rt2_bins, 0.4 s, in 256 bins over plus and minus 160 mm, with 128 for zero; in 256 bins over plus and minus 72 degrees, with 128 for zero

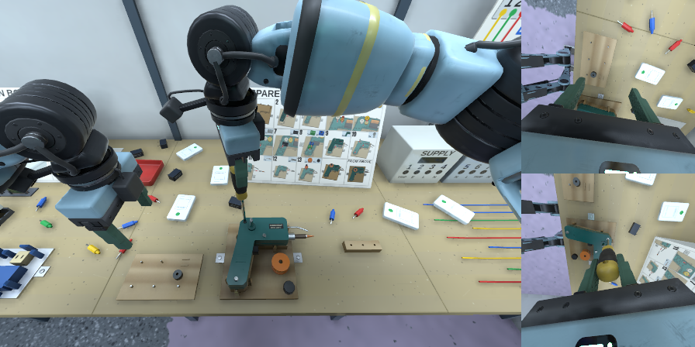R 464 41 235, 0 1 -100, 95 31 0, 31. L 397 235 178, 0 0 -100, 100 0 0, 80. Base. Head 0 45. Camera 200 0 499, 71 0 -71, 0 -100 0

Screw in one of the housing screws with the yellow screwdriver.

0 128 127 128 128 128 40 254 128 128 128 128 128 128 70 128 128 128 128 128
